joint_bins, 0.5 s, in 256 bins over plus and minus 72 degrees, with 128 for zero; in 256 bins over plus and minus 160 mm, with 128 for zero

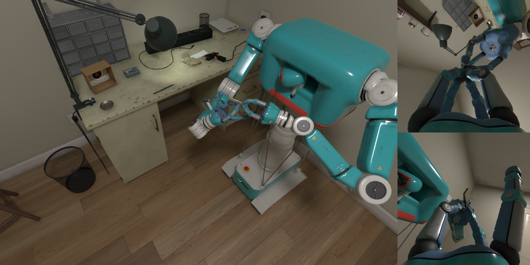R joints 45 1 -16 53 154 -109 23, 412 -41 978, -56 43 71, 58 81 -3, 1, tips 0 -7 124, 87 0 116, 0 7 124, -86 0 116. L joints 39 40 -49 134 6 -28 52, 398 -14 993, 48 -87 7, -4 -9 -99, 3, tips 0 7 122, 5 0 122, 0 -9 123, -4 0 123. Torso joints 354. Camera 881 372 1540, -37 -52 -77, -82 57 1

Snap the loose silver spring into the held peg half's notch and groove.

130 127 127 125 128 126 129 0 128 128 128 127 128 129 128 128 128 128 128 128 128 128 128 128 128 128 128 0 128 134 137 135 128 141 129 123 142 122 127 142 128
